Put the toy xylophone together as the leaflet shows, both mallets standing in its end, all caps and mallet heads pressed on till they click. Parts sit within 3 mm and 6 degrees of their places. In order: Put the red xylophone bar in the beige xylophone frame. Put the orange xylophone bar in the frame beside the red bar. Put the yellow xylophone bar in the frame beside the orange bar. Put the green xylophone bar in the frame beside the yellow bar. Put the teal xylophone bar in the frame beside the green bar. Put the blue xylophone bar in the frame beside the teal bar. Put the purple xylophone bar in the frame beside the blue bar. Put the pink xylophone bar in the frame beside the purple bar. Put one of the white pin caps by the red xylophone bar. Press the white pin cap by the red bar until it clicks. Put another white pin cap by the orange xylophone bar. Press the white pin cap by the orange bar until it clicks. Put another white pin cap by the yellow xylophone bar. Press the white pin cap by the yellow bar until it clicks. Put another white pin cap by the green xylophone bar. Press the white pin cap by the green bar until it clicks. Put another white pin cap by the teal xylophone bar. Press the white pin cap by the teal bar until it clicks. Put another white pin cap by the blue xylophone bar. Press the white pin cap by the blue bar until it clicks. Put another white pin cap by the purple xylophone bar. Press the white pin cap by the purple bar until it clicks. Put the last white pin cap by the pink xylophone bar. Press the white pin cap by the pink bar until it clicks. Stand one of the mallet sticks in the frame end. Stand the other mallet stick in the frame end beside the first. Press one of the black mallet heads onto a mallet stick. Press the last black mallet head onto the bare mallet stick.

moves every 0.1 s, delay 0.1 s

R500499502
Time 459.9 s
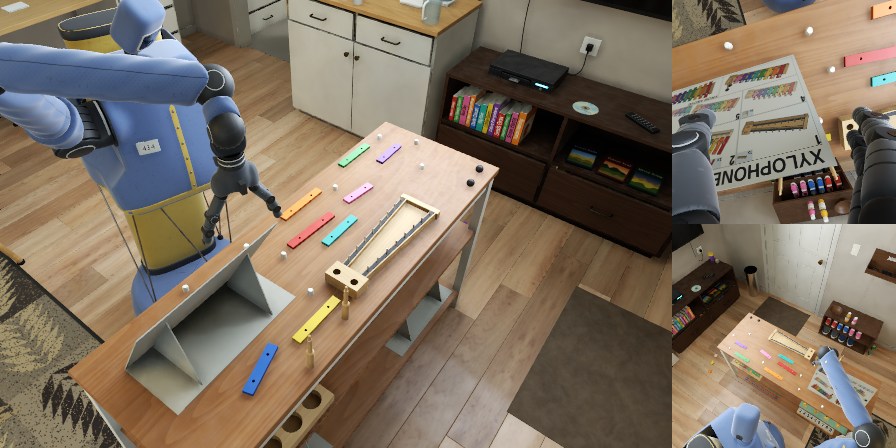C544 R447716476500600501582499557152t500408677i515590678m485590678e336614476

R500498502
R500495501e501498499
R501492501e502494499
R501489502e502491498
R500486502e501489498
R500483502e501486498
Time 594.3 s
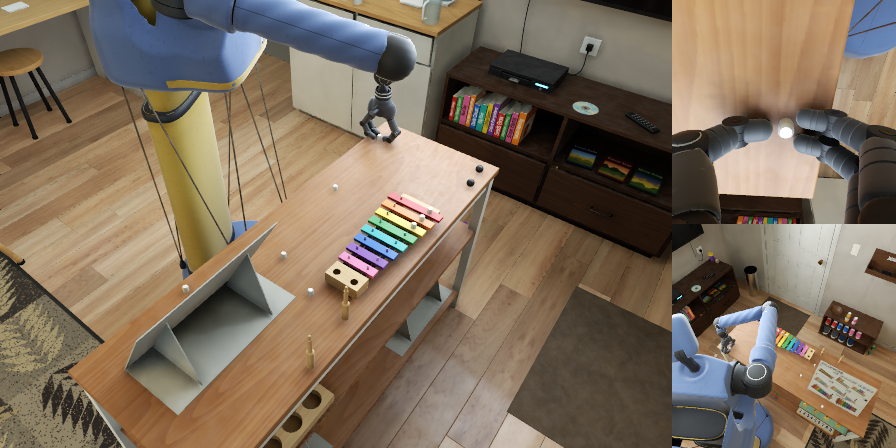C544 R545781660500600500420500560022t500477658i515522660m485521660e539651562

Ri500495500m500495500
Rt500503500i500495500m500495500
Rt500503500i500495500m500495500
Rt500503500i500495500m500495500
Rt500504500i500495500m500495500
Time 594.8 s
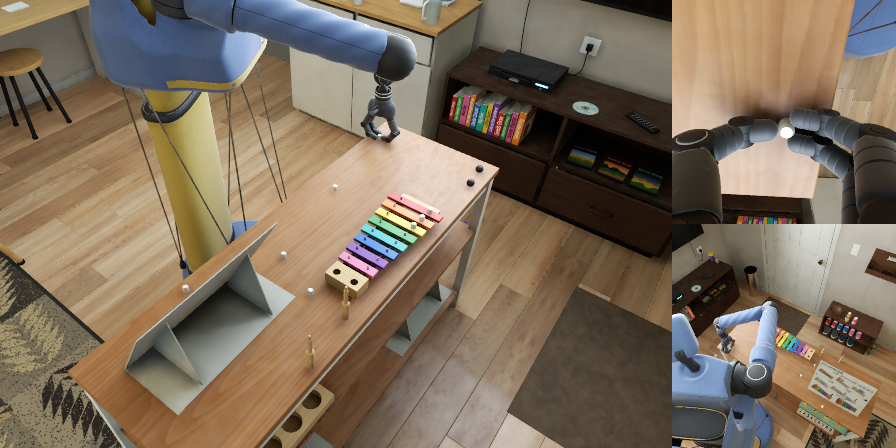C544 R545781660500600500420500560009t500483659i515514660m485514660e539651562

Rt500499500i500499500m500495500
Rt500500499m500499499
Rt500501499i500499499
R499497500t500502499m500500499
R499494501t500503499i500498499m500498499
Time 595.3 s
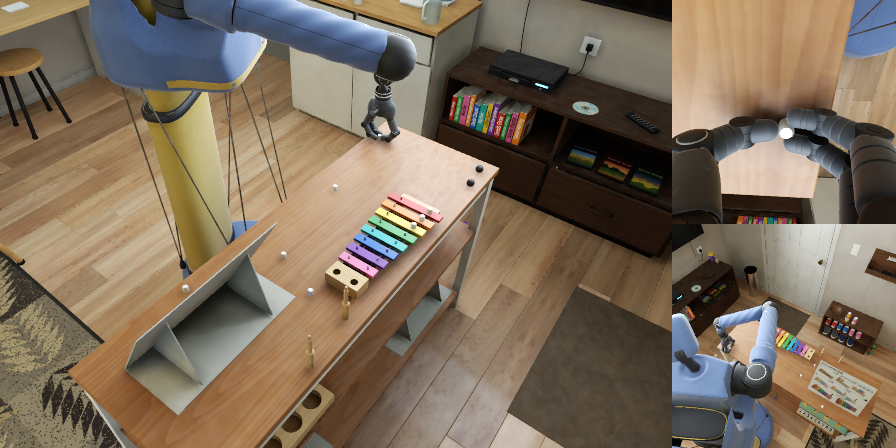C544 R545781660500600500420500560006t500483658i515512660m485511660e539651562

R500486497t500502499
R500475489
R501471475
R502477459e496478461
R503484450
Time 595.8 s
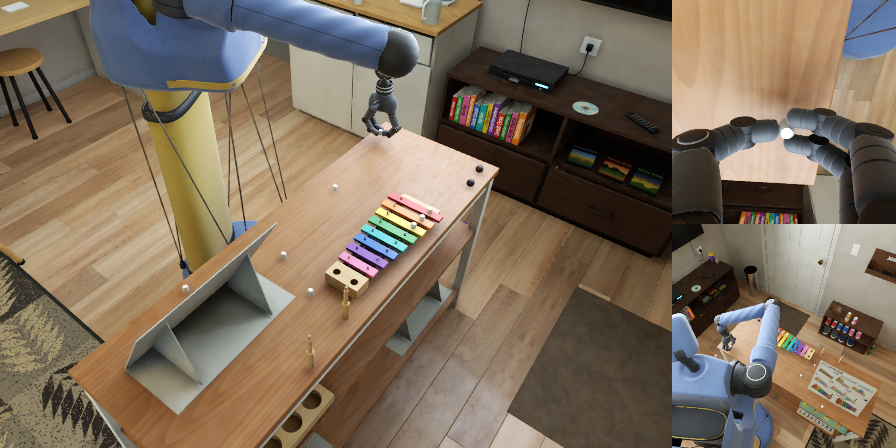C544 R546772654501600500420500560004t500484658i515512660m485511660e539645555

R503489447
R503493446
R504494445
R503494446e481488453
R503494447e480487456
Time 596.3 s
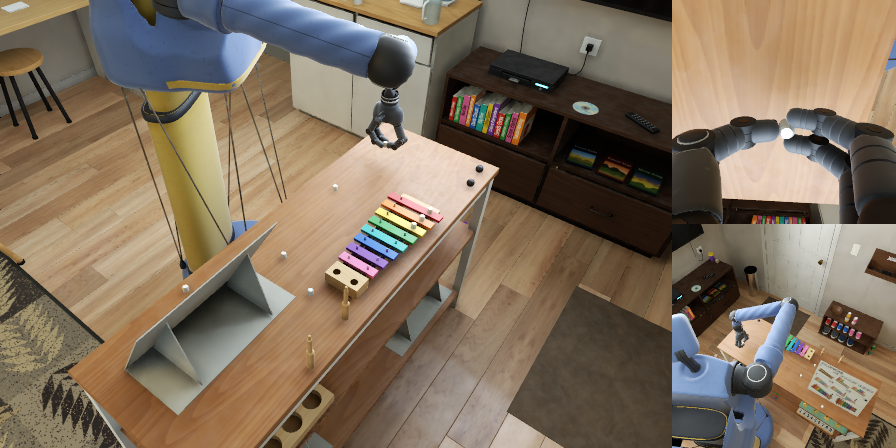C544 R548766624500600500420500560004t500484658i515512660m485510660e532637527

R503493447e477489455
R504494447e476489457
R504494446
R503494446499500501500
R503493446
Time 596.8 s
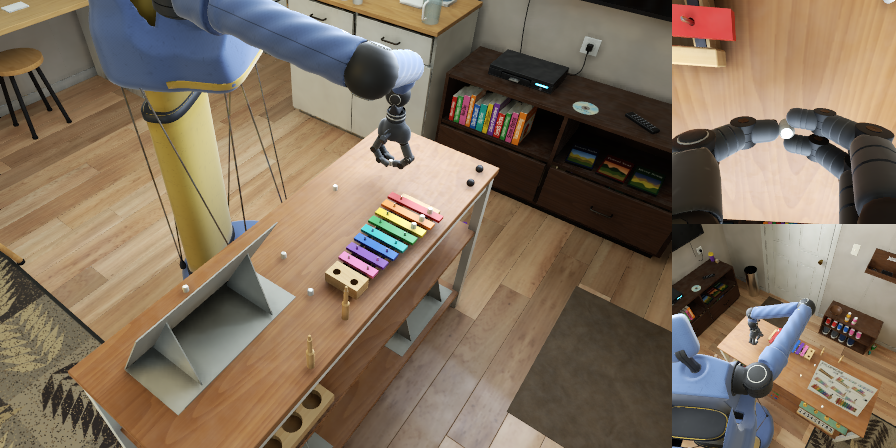C544 R551764594500600500420500560004t500484658i515512660m485510660e519630503

R504493447e471489463
R503493447e470490465
R503494446e469489466
R503494446e469492469
R503493447499501500500e470493472
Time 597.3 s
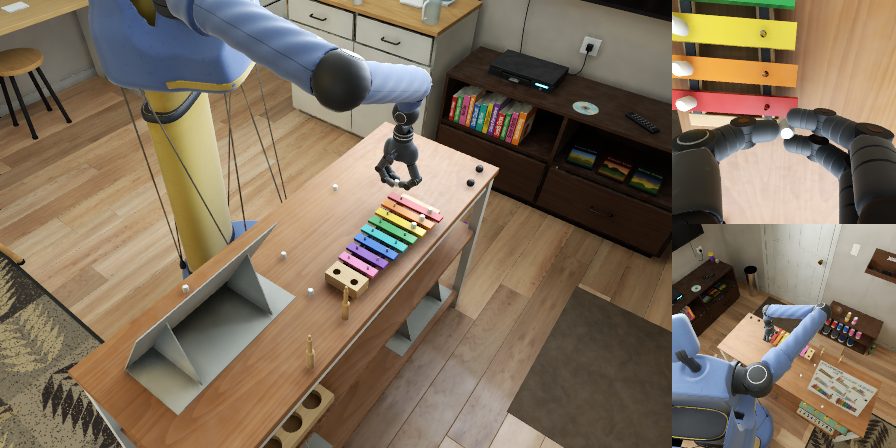C544 R553761564500600500420500560004t500484658i515512660m485510660e503624483

R503494446e470493474
R503495447e471492476
R504498447e473495479
R503503448e475501482
R503509457e481503487
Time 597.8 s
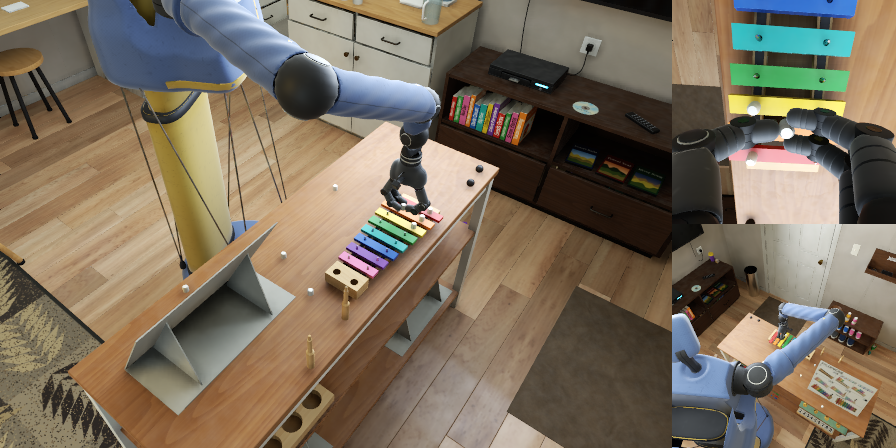C544 R556759534500600500420500560004t500484658i515512660m485510660e487620469

R501516474e492508495
R500514489e498508499
R500505497e501504501
hold
R499498502
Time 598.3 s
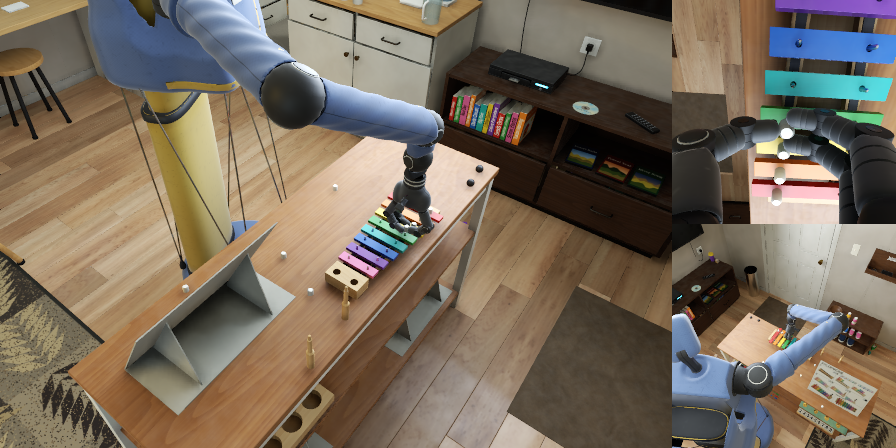C544 R557765520500600500420500560004t500484658i515512660m485510660e483622466

hold
R499499501
hold
R499501502
R499503503
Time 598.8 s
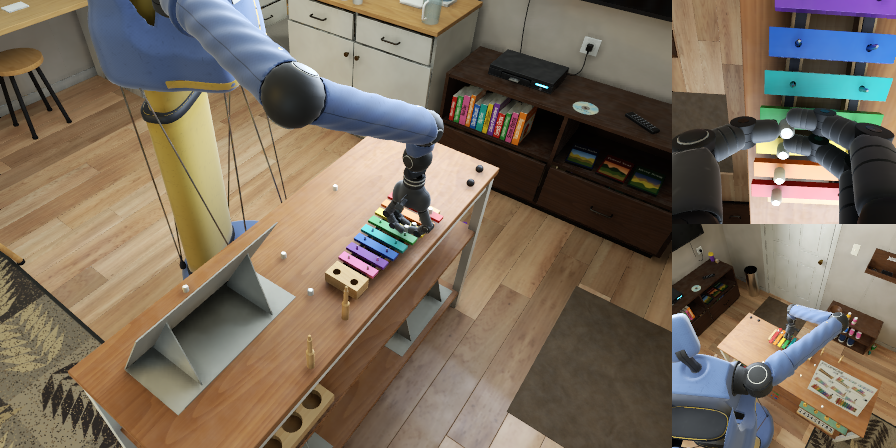C544 R557765520500600499420500560004t500484658i515512660m485510660e483622466

R499504503
R499505502
R499505501
R499505500
R499504501
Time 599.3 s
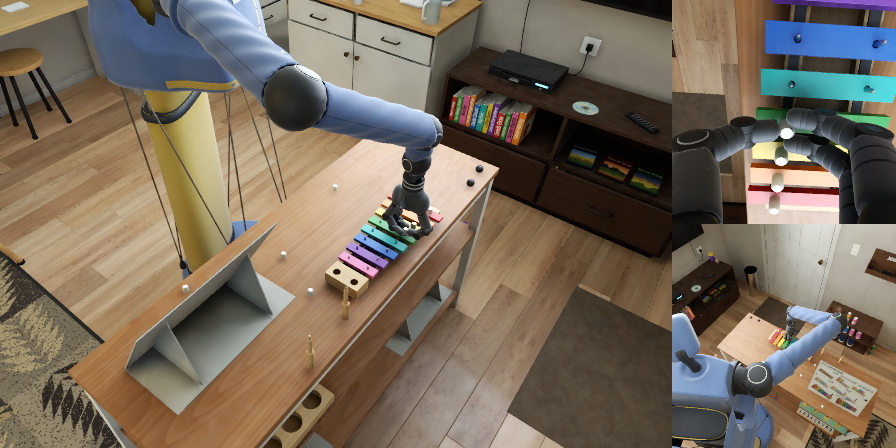C544 R557769521500600499420500560004t500484658i515512660m485510660e483624467

R499503501
R499501501
R499500501
hold
hold
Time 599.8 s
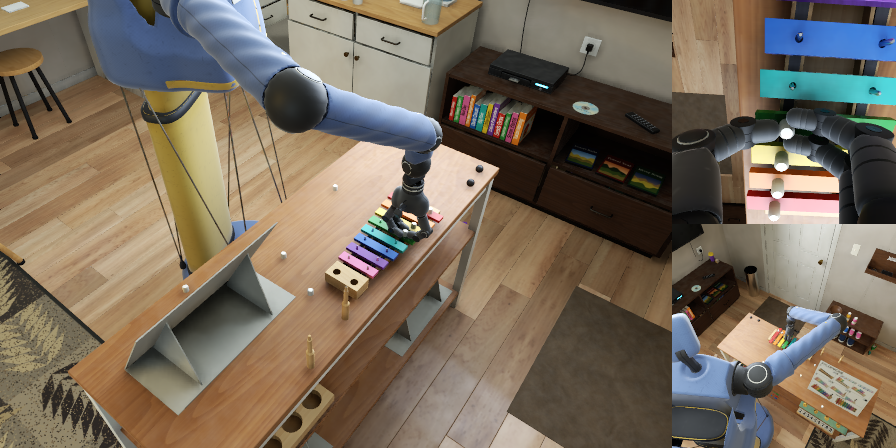C544 R557771521500600499420500560004t500484658i515512660m485510660e484625467

R499498501t500501500i500499500m500499500
Rt500500501i500500501m500500501
R499497502t500498500i500502500m500502500
Rt500497500i500503500m500503500
Rt500496499i500504499m500504499
R500497501t500493500i500508500m500510500
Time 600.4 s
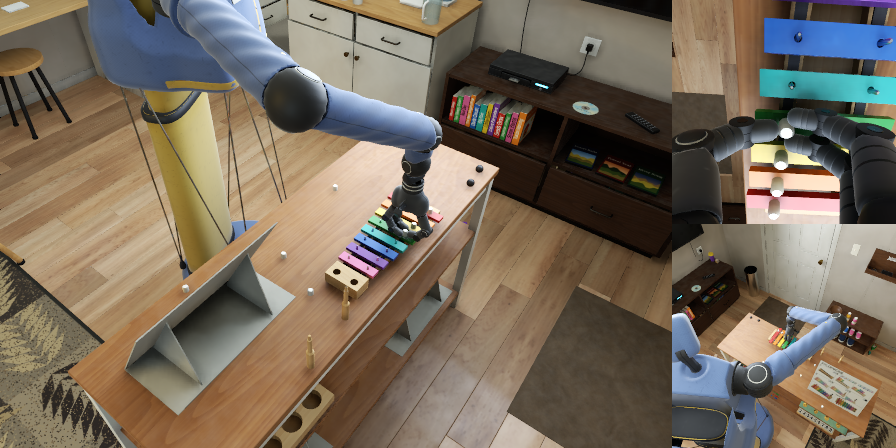C544 R557770521500600499420500560008t500482659i515513660m485512660e484625467

R500492501t500496500m500508500
R499488501
R496487503
R493487506m500501500
R488491510501500500500
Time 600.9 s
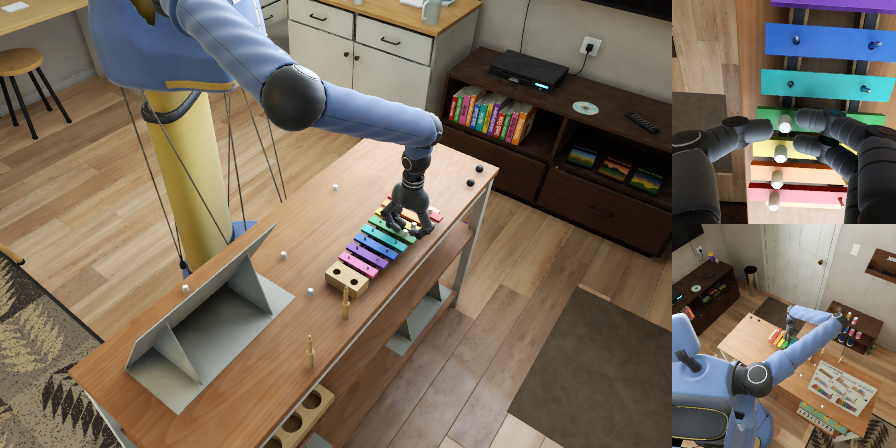C544 R556767521500600499420500560021t500477658i515521660m485521660e483623466

R485498512e497500498
R489505508
R497508504
R499509501
R498509501
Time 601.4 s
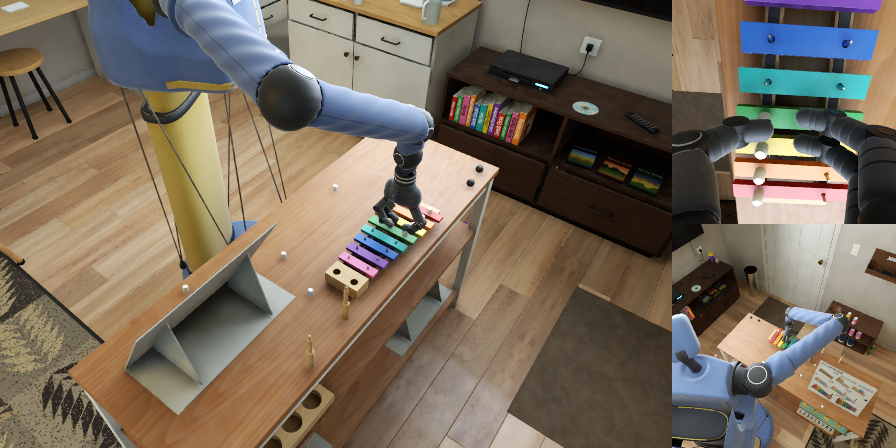C544 R552767525500600500420500560021t500478657i515521660m485521660e481623465

Rt500498503
hold
Rt500497505
Rt500497506
R497505501
R497499501t500496507
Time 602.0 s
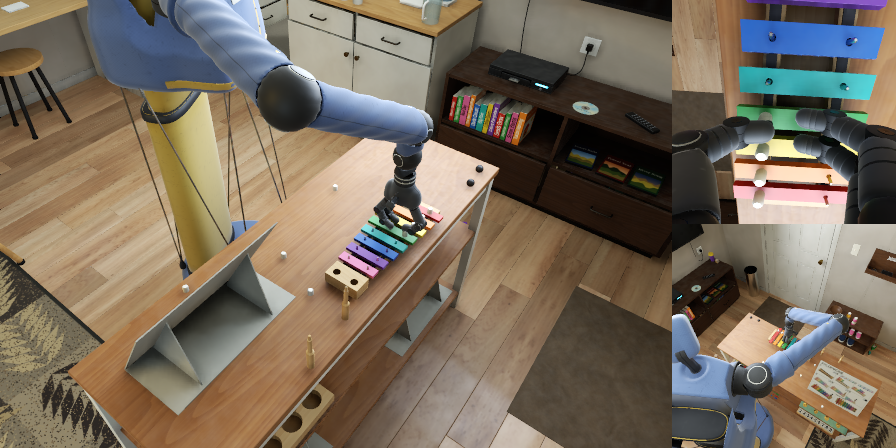C544 R552767525501600500420501561020t500479656i515521660m485521660e481624465

R496492503
R492484509500500501500t500496505
R487478518t500498502
R478482529t500501498e501492500
R470491538t500502497
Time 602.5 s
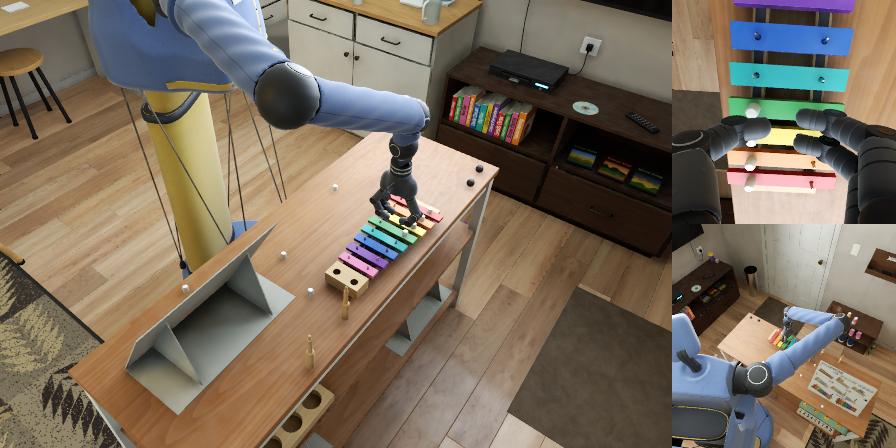C544 R547761530501600500420501561024t500474662i515521660m485521660e480621464

R467497542t500502497
R467501542t500501498
R468503542
R468503542e514509510
R468503542e516508511
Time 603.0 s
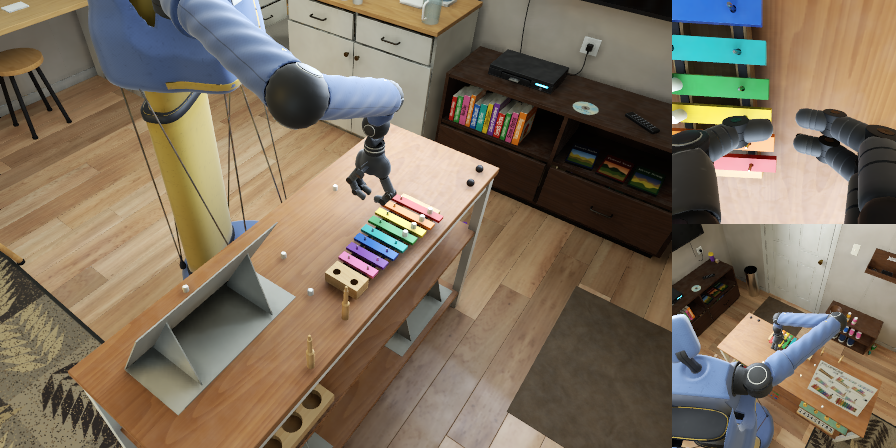C544 R530761552500600499420501561022t500477659i515521660m485521660e485623467

R467503543e518511514
R467504542e519514516
R468505541e520516518
R468508540e522517521
R471511537e521519521
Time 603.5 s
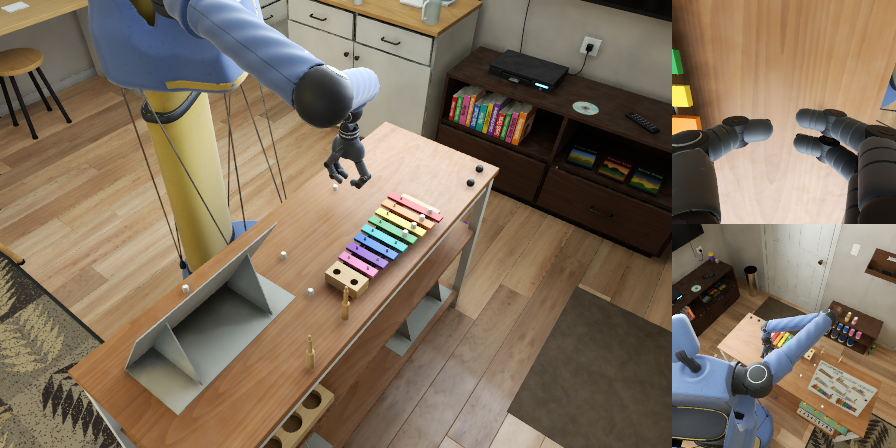C544 R512763574500600500421500561022t500477659i515521660m485521660e497630477

R479514528e515519517
R487514516
R494509507
hold
hold
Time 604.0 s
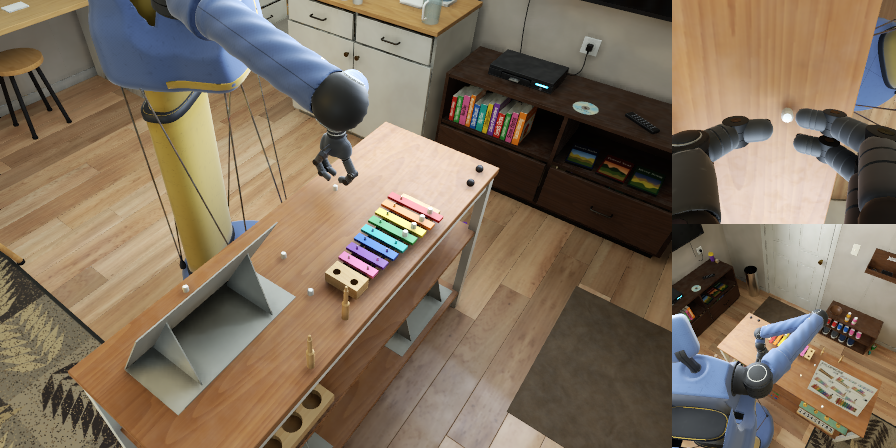C544 R504770584500600500421500561022t500477659i515521660m485521660e505638487

hold
R499506503
R499515505
R499520504
R500521502
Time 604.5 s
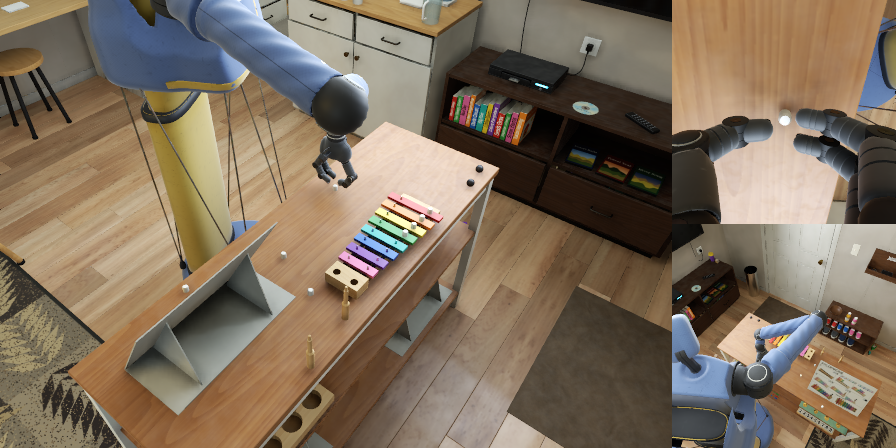C544 R504774585499600500420500561022t500477659i515521660m485521660e505641488

R499516501
R499509500
R498503501
hold
hold
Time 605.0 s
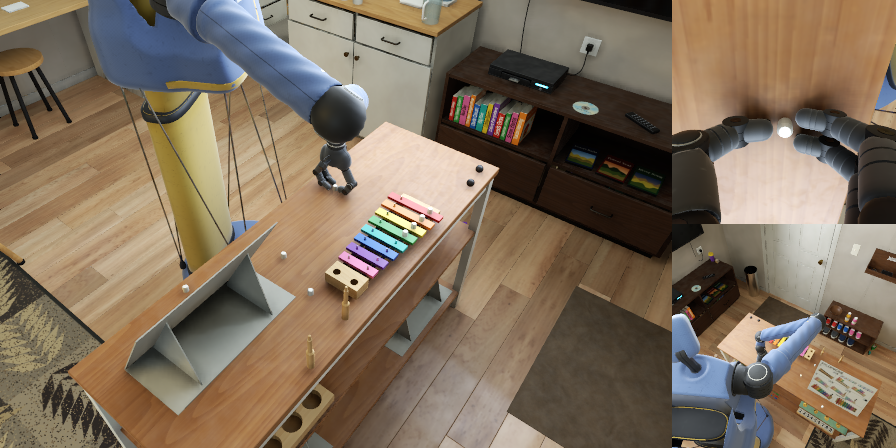C544 R504781585500600500421500561022t500477659i515521660m485521660e504647489

hold
Rt500505500i500495500m500495500
hold
Ri500495500m500495500
Rt500503500i500495500m500495500
Rt500503500i500495500m500495500
Rt500503500i500495500m500495500
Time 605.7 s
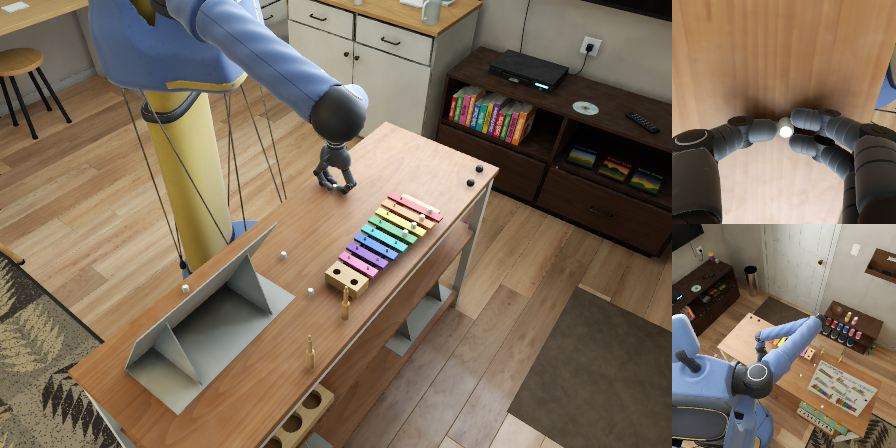C544 R504781585500600500421500561011t500482659i515515660m485516660e504647488

Rt500499500i500499500m500495500
Rm500495500
Rt500501499i500498499m500500499
Rt500503498m500500499
R499497501t500503499i500497499
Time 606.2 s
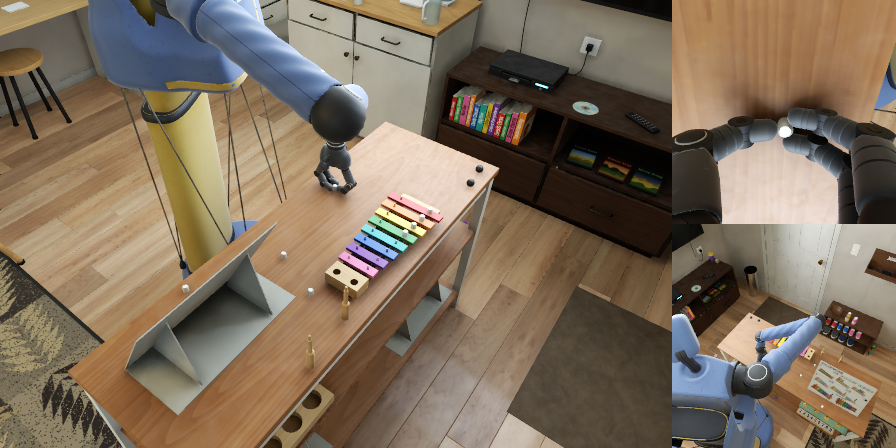C544 R504781585500600500421500561007t500482659i515513661m485510660e504647488

R499494501
R502487497e497488493
R506478490e493480487
R512474480e486474479
R519478468e477474472
